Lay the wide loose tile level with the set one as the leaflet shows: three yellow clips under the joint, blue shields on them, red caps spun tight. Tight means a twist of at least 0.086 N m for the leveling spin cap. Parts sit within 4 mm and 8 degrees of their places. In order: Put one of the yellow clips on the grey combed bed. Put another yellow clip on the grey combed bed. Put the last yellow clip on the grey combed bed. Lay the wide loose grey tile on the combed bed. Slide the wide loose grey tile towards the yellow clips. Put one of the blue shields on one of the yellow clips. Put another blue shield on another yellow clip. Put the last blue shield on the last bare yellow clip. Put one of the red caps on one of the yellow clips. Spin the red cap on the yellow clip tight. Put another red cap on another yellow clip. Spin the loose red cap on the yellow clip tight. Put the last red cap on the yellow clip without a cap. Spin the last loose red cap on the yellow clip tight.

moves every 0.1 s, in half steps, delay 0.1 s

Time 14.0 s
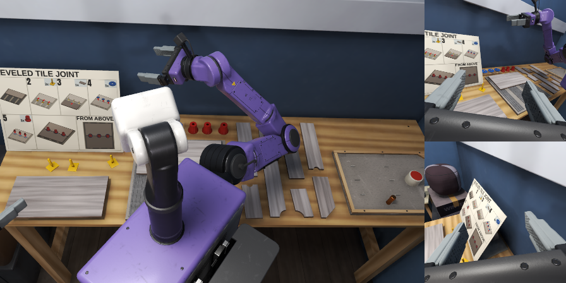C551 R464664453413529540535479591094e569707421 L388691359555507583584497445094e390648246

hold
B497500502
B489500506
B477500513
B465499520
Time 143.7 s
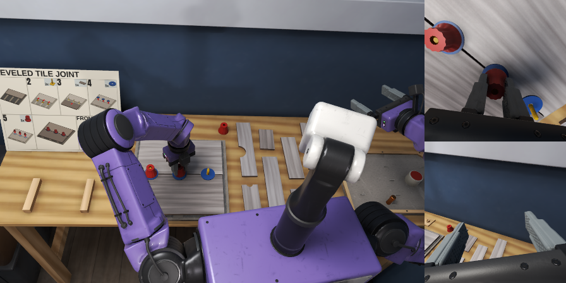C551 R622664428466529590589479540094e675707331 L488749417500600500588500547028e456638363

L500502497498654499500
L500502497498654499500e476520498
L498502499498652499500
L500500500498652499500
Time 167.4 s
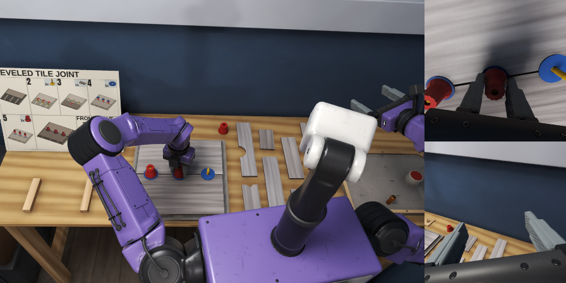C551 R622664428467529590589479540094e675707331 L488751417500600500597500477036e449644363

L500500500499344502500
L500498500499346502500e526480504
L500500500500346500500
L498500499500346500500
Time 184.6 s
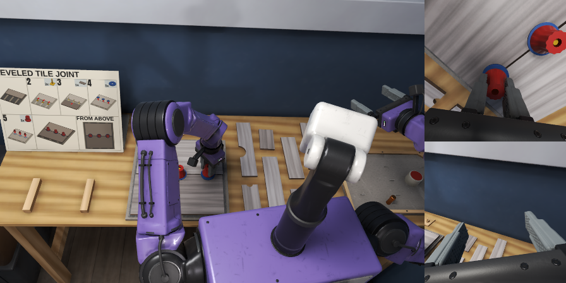C551 R622664428466529590589479540094e675707331 L513748417500600500435500576028e481633368

L500500500500622500500
L500502500500642500500
L498502499500650500500e457522508
L498502499500652500500
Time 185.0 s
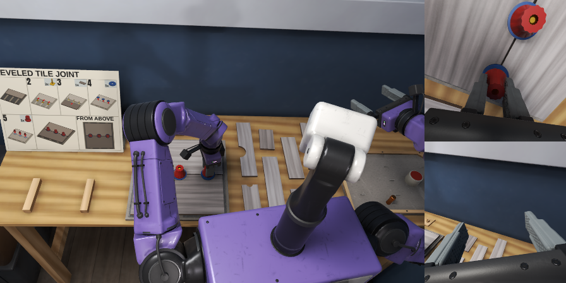C551 R622664428466529590589479540094e675707331 L513749417500600500480499598028e476635368

L498500499500654500500
L498500499500652500500
L498500499500652500500e469522505
L498502499498652499500
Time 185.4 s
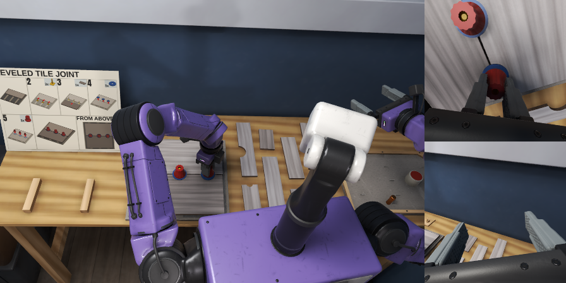C551 R622664428466529590589479540094e675707331 L513749417500600501558499582028e470639369

L500502497499652502500
L500502497499654502500
L500502497500654500500
L498500499498654499500e479518503
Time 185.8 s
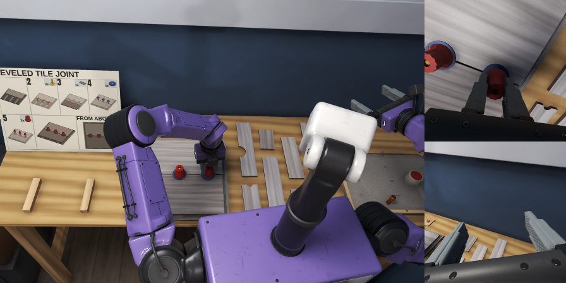C551 R622664428466529590589479540094e675707331 L513749417500600501599500515028e466642370

L498502499498652499500
L498502499500652500500
L498502499500652500500
L498502499500652500500
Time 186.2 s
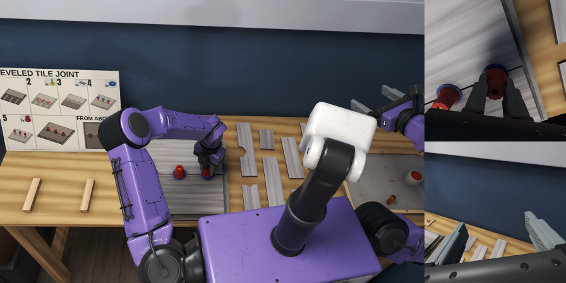C551 R622664428466529590589479540094e675707331 L513749417500600500579500438028e462645371

L498502499500654500500e490512502
L498502499500654500500
L498502499500654500500
L498502499499652502500
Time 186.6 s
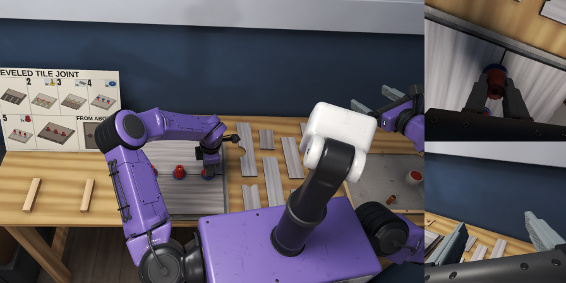C551 R622664428466529590589479540094e675707331 L513749417501600500509500400028e460647371

L498502499499652502500
L498502499499652502500e496508502
L498502499500652500500
L497502500500654500500
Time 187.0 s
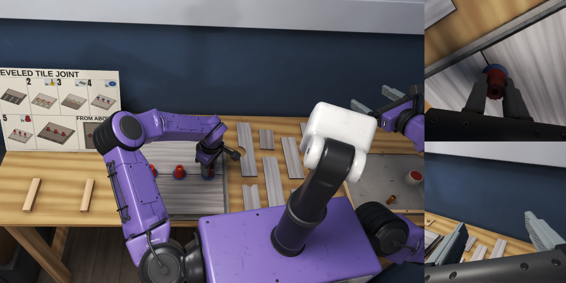C551 R622664428466529590589479540094e675707331 L513749417500600500434500425028e459649371

L497502500499654502500
L497502500499650502500
L497502500499616502500
L498502499500572500500
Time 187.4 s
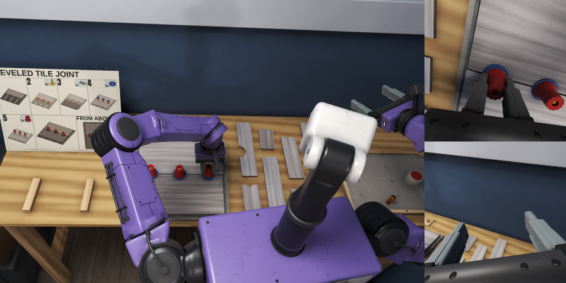C551 R622664428466529590589479540094e675707331 L513749417500600500400500496028e457650371

hold
hold
hold
hold
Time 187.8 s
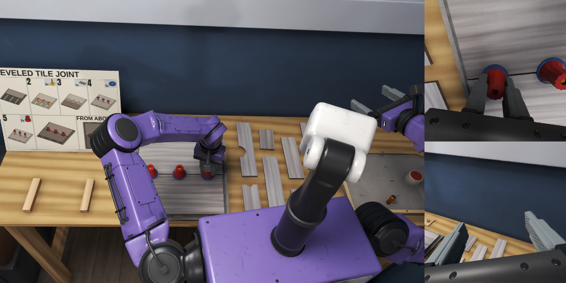C551 R622664428466529590589479540094e675707331 L513749417500600500404500527028e457651371

L499500502499454502514e510492501
L499500502499408502508
L499500502499368502500
L500500500500352500500
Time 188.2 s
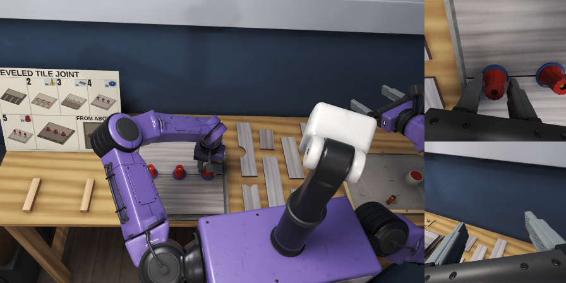C551 R622664428466529590589479540094e675707331 L513749417500600500401500511035e457650371

L500500500500346500500
L500500500500344500500e508488499
L500500500500344500500
L500498500500344500500
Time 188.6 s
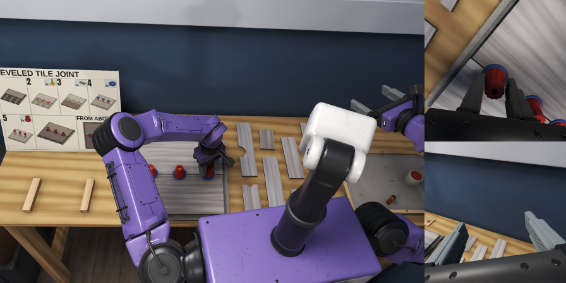C551 R622664428466529590589479540094e675707331 L513749417500600500422500437036e458650371

L501500498500344500500
L501500498500344500500
L500500500500344500500e513486498
L500500500500344500500
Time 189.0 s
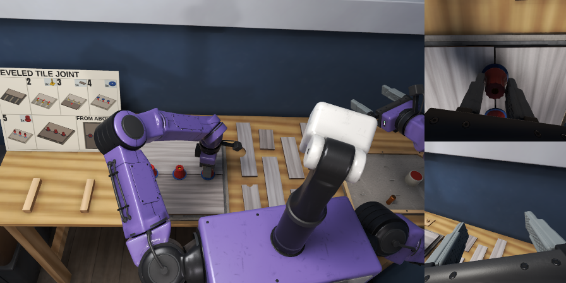C551 R622664428466529590589479540094e675707331 L513749417500600500494500400036e460648371

L500498500500344500500
L500500500500344500500
L500500500500344500500e518482497
L500500500500344500500
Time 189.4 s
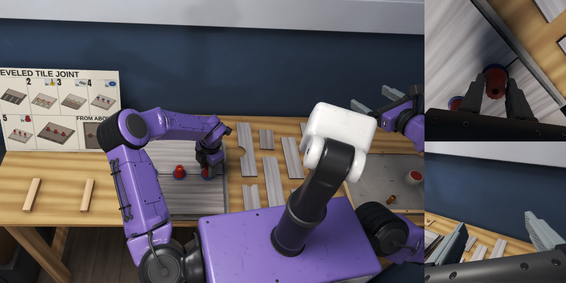C551 R622664428467529590589479540094e675707331 L513749417501600500570499428036e462646371

L500500500499344502500
L498500499499344502500
L500498500499344502500
L498500499502344501500e527478497
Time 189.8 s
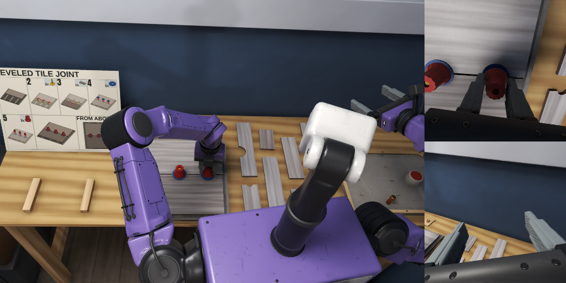C551 R622664428467529590589479540094e675707331 L513749417500600500600500503036e465643371

L500500500500344500500
L500500500502344501500e535476496
L500500500500344500500
L500500500500344500500e541476493
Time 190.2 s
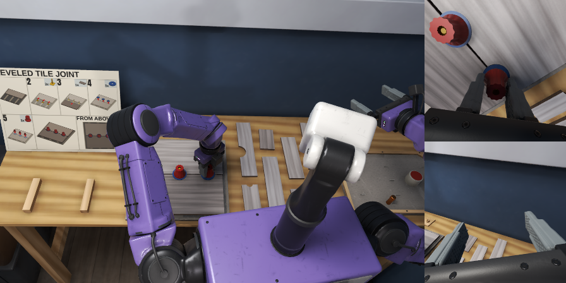C551 R622664428467529590589479540094e675707331 L513749417500600500565500576036e469640370

L500498500500344500500
L498500499500344500500
L500498500500344500500
L500500500500352500495
